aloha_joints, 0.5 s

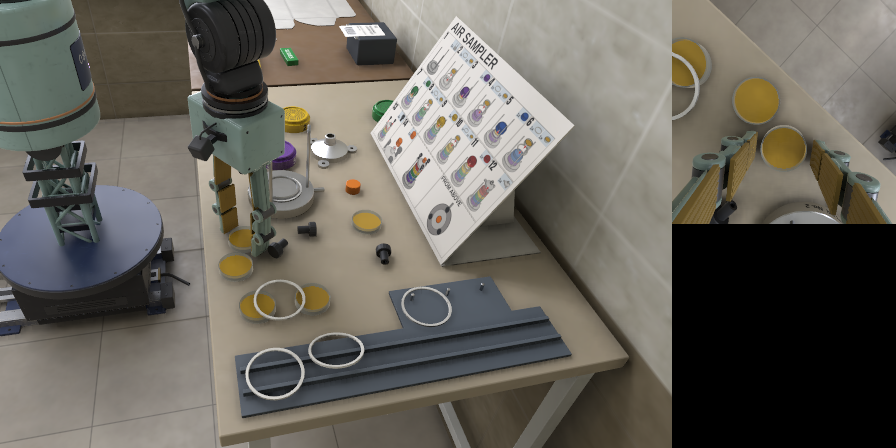R joints 58 52 97 0 32 -93, 469 -696 29, 0 0 -100, -57 82 0, 68. Torso joints 151. Base. Camera 430 -1359 632, 22 72 -66, 97 -23 7
[1.008, 0.907, 1.685, -0.003, 0.552, -1.618, 0.38, 0.151, 0.000, 0.000, 0.000]

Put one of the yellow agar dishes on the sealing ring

[1.008, 0.900, 1.684, -0.003, 0.559, -1.618, 0.29, 0.151, 0.000, 0.000, 0.000]
